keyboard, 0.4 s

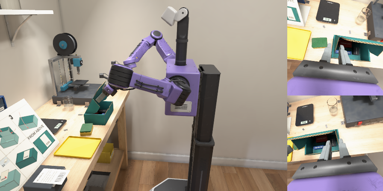R -237 464 1352, -69 72 7, 10 -1 100, 26. L -273 484 1154, -69 71 11, 15 -1 99, 26. Base. Camera 670, 0 37 93, 100 1 0

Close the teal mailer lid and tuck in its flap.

R> d6 r42 s33 l2 x20 L> a42 f12 s45 i9 e9 l8
